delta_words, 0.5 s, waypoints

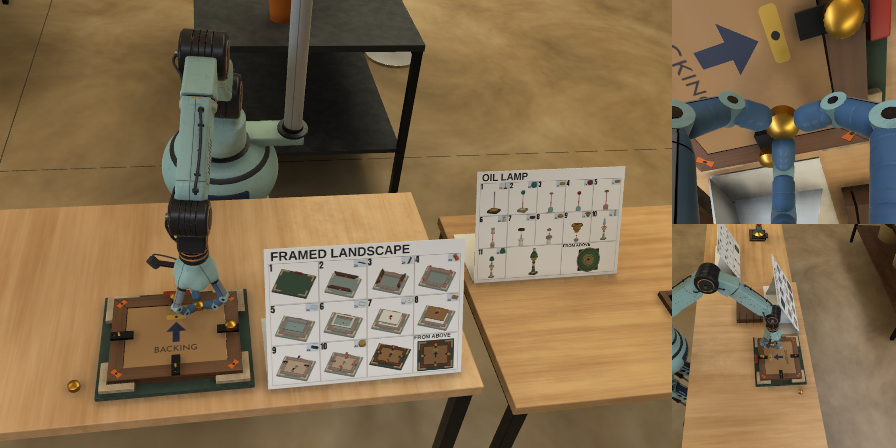R -206 1150 981, 2 100 -3, 62 2 78, 19, tips 0 -18 131, 14 8 131, -15 8 130. Base. Camera 1221, 5 67 74, 100 -8 0

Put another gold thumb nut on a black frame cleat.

R left 135 down 5 near 55 tipaway 2 ccw 4 tipleft 1 close 15t500513491i480489483m520489483 B500500500
